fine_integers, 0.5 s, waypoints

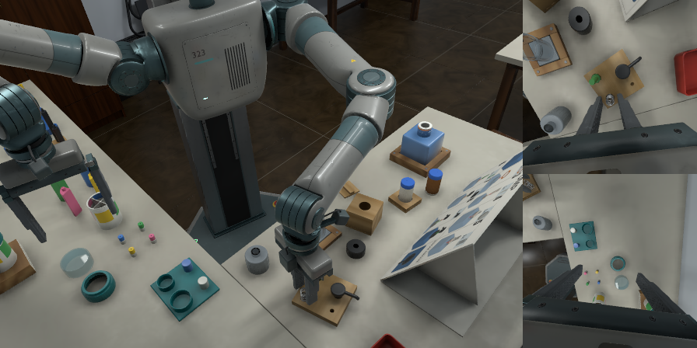R 438 -455 258, 0 0 -100, 0 -100 0, 128. L 681 -85 40, 0 0 -100, 100 9 0, 36. Base. Camera 1116 -310 833, -70 26 -67, 44 89 -11
43776,-45472,25809,-31391,6,33,12800,68091,-8501,4037,-21129,-23219,39,3570,0,0,0

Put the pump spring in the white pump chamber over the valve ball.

43764,-45460,25817,-31401,6,14,12800,68028,-8503,3504,-21225,-23121,26,1370,-1,-9,-5
